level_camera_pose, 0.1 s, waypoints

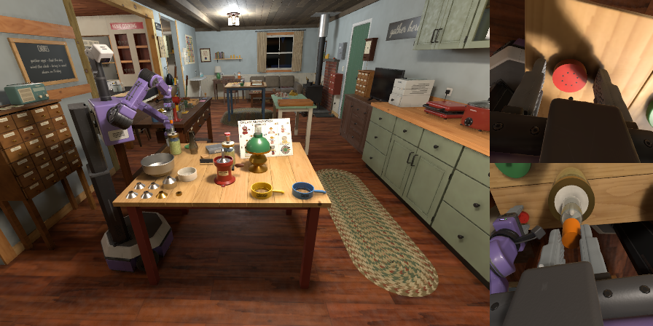R -593 428 1753, 0 100 0, 6 0 -100, 23. L -678 716 1929, 0 100 1, 100 0 -2, 60. Base. Camera 730, -1 43 90, 100 2 0
R352607688500600500506500400023 L331679732500600501600500498060 B500500500

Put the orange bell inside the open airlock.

R352612688500600500506500400020 L331679732500600500600500499060
